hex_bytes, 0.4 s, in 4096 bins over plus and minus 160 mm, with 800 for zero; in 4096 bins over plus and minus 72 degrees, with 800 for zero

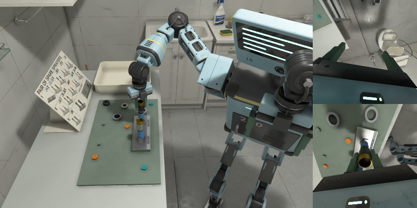R -80 765 901, 0 100 0, 89 0 45, 34. L 297 462 404, 0 100 0, 85 0 -52, 110. Base. Camera 912, 0 64 77, 100 0 0

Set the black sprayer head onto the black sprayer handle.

7EA7DF806800800800BC2800800800800800800000800800800
